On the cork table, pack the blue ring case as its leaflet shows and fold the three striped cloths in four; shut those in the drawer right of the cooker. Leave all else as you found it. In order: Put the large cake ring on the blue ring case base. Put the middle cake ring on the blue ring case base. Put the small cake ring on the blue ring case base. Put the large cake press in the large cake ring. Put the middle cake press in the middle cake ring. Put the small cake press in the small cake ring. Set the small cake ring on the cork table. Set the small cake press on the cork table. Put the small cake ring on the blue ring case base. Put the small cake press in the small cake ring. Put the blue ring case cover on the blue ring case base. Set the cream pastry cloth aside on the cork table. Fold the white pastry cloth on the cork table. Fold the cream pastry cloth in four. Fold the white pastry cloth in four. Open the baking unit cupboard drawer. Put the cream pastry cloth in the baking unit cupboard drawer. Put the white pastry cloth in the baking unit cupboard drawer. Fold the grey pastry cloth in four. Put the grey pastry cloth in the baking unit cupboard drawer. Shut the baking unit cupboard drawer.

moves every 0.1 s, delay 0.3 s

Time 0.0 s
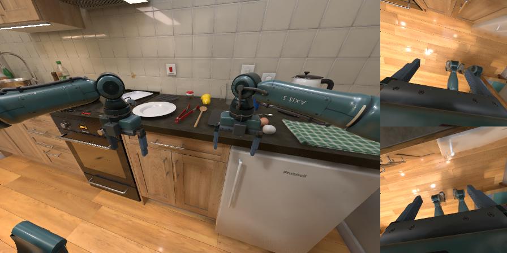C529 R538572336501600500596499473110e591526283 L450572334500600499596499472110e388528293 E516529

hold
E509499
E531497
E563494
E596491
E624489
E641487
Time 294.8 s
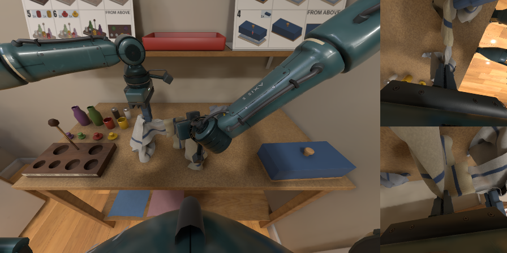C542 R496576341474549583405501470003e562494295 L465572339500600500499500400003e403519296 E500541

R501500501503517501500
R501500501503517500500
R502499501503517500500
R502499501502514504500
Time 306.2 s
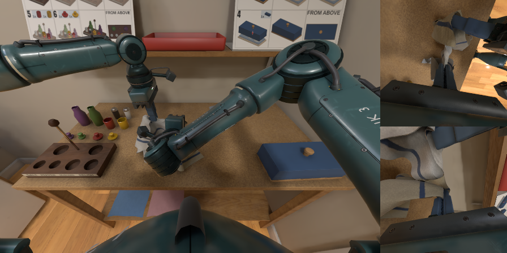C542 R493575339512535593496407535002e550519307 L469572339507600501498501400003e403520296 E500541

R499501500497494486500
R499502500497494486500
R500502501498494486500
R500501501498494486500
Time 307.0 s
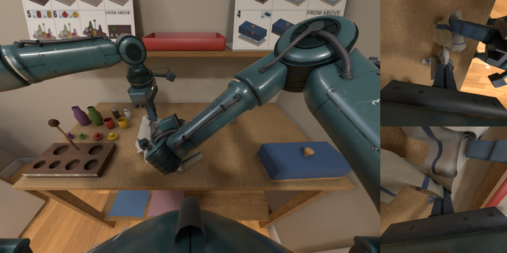C542 R492576340509536593453420536002e547512304 L469572339507600501498501400003e403520296 E500541

R499501500498494487500
R500502501498494487500e494491495
R500502501498494486500
R499501500498494486500
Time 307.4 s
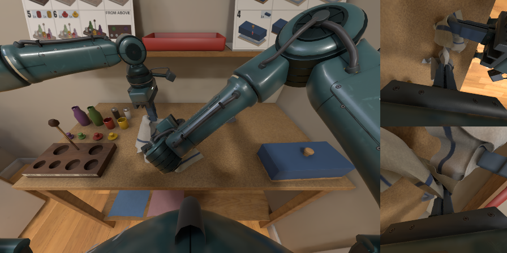C542 R492577340509538592437431534002e546510303 L469572339507600501498501400003e403520296 E500541

R499501500497494486500
R500501501497494486500
R500501501498494486500
R500502500498494486500
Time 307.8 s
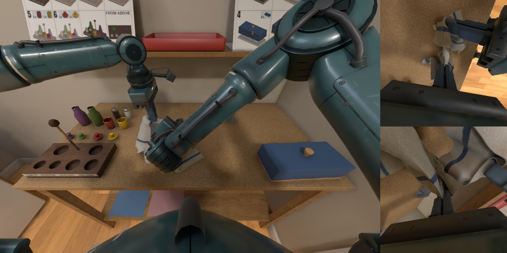C542 R492578340508539592421446530002e543507301 L469572339507600501498501400003e403520296 E500541

R500501500498494486500e500500499
R500501501498494486500e504504503
R500502501498494487500
R499501501498494487500
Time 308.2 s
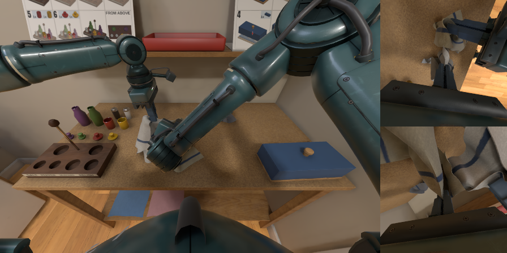C542 R492578341509540591408467523002e542504300 L469572339507600501498501400003e403520296 E500541

R499501500498494486500
R500501500497494486500e500501500
R501501500498495487538e505506504
R502500500499497492500
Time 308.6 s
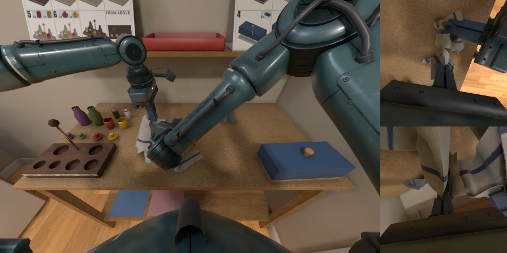C542 R492579341509541591402487515002e541504300 L469572339507600501498501400003e403520296 E500541

R502499498499498497534
R503498494499494500500
R504496492498489500518
R506495490497487499500
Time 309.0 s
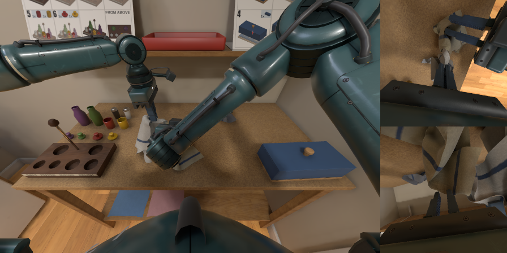C542 R492579341509542590401500510021e543505300 L469572339507600501498501400003e403520296 E500541

R507494488497486499500
R508494487498486500500
R508494487497486500503
R508495487497487500500
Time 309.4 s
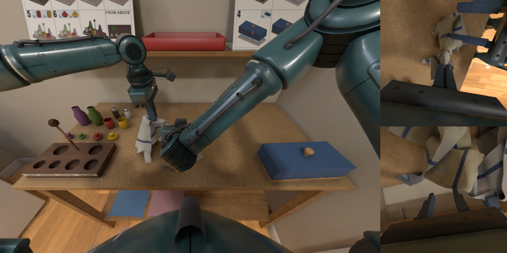C542 R494577337496545589400501495044e549501300 L469572339507600501498501400003e403520296 E500541

R508495487497487499500
R507495487497486499500
R507494487498486500503
R509495488498486500500
